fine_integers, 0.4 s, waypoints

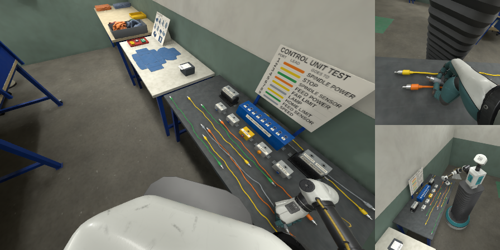R 130 -404 22, -36 -20 -91, -38 92 -5, 3, tips 18 34 106, 18 58 108, 7 45 62, -11 43 55, -22 42 50. Base. Head 15 54. Camera 60 13 731, 57 15 -81, 25 -97 0
13000,-40353,2181,5220,-26848,1819,310,1832,3366,10636,1824,5803,10825,662,4548,6202,-1057,4280,5516,-2217,4210,5033,0,0,0,2534,9459

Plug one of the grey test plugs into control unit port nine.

16801,-39417,5249,5228,-26854,1810,0,1927,4668,9936,2119,4412,10028,666,4524,6121,-1080,4304,5496,-2148,4092,5122,1,-21,2,2534,9459
